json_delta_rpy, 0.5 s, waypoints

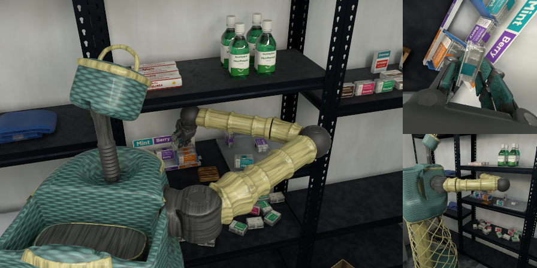R 712 -51 139, 48 30 -82, 61 56 56, 32. Base. Camera -702 -350 1046, 85 12 -52, 13 -99 -3

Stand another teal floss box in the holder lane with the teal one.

{"arm": {"position": {"x": -45.6, "y": 139.5, "z": -15.6}, "rotation": {"roll": -3.1, "pitch": 10.0, "yaw": -16.4}, "grip": 0.25}, "base": {"forward": -0.1, "left": 0.0, "turn_left": 0.0}}
